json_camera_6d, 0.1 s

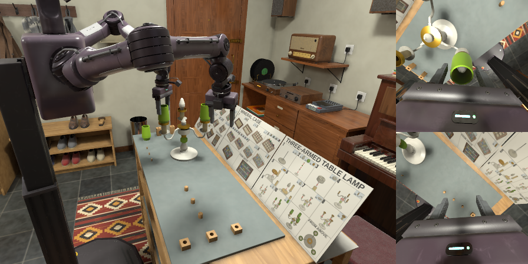R 92 -40 929, 7 81 58, 91 19 -37, 68. L -174 -111 1217, -2 91 41, -43 37 -82, 68. Base. Camera 714, 1 -91 -41
{"right": {"position": [0.092, -0.040, 0.929], "rotation": [0.409, -0.550, 0.728, 0.910, 0.187, -0.370], "gripper": 0.068}, "left": {"position": [-0.174, -0.111, 1.217], "rotation": [0.902, 0.192, -0.387, -0.432, 0.367, -0.824], "gripper": 0.068}, "base": [0.000, 0.000, 0.000]}

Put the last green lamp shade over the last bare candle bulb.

{"right": {"position": [0.092, -0.040, 0.929], "rotation": [0.409, -0.550, 0.728, 0.910, 0.187, -0.369], "gripper": 0.068}, "left": {"position": [-0.174, -0.121, 1.212], "rotation": [0.902, 0.192, -0.387, -0.432, 0.367, -0.824], "gripper": 0.068}, "base": [0.000, 0.000, 0.000]}
